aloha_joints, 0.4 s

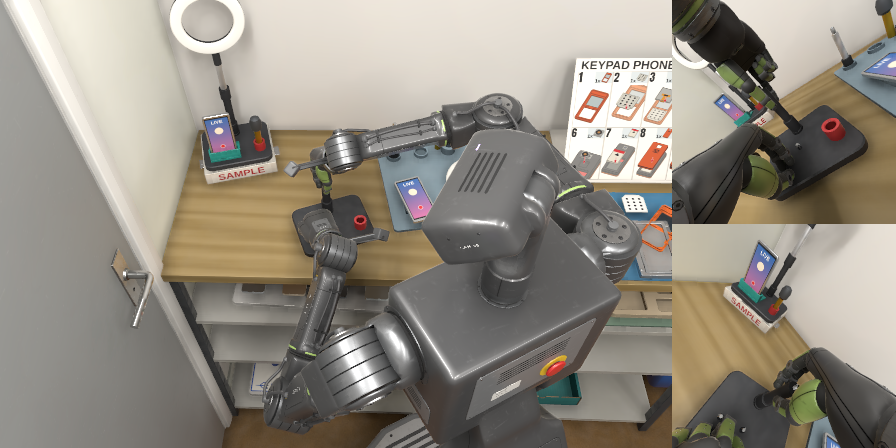R joints 91 8 -97 82 55 -79 87, 563 34 107, 0 1 -100, 99 -13 0, 10, tips 15 35 124, 24 57 125, 6 63 125, -10 41 57, -21 40 52. L joints 19 18 -37 120 -4 -78 35, 482 80 32, 29 -4 -95, -95 13 -30, 2, tips 15 -39 123, 24 -56 125, 6 -56 125, -10 -40 66, -22 -39 60. Torso joints 453. Base. Camera -313 385 1148, 57 -24 -78, -45 -89 -5
[0.329, 0.311, -0.641, 2.103, -0.062, -1.368, 0.618, 0.03, 0.015, -0.039, 0.123, 0.024, -0.056, 0.125, 0.006, -0.056, 0.125, -0.010, -0.040, 0.066, -0.022, -0.039, 0.060, 1.587, 0.141, -1.686, 1.429, 0.960, -1.380, 1.517, 0.11, 0.015, 0.035, 0.124, 0.024, 0.057, 0.125, 0.006, 0.063, 0.125, -0.010, 0.041, 0.057, -0.021, 0.040, 0.052, 0.453, 0.000, 0.000, 0.000]

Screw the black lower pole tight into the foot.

[0.311, 0.314, -0.651, 2.073, -0.072, -1.343, 0.624, 0.26, 0.015, -0.017, 0.127, 0.024, -0.056, 0.125, 0.006, -0.056, 0.125, -0.010, -0.040, 0.066, -0.021, -0.039, 0.060, 1.559, -0.160, -1.657, 0.969, 1.037, -1.792, 2.014, 0.00, 0.016, 0.050, 0.119, 0.023, 0.051, 0.123, 0.006, 0.057, 0.123, -0.010, 0.043, 0.056, -0.021, 0.041, 0.051, 0.452, 0.000, 0.000, 0.000]
